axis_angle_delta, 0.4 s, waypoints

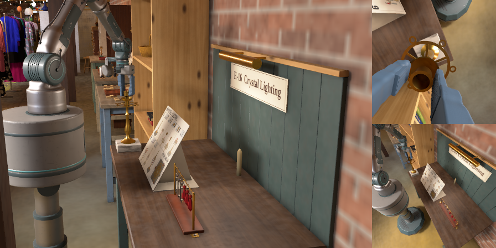R 472 320 297, 0 0 -100, -58 81 0, 40. Base. Camera -264 -1781 681, 45 86 -24, 89 -46 0

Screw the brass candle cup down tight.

position: 0.2 -0.3 -0.1; rotation: 0.00 0.01 -1.00 5.6; gripper: 2.6
base: 0.0 0.0 0.0
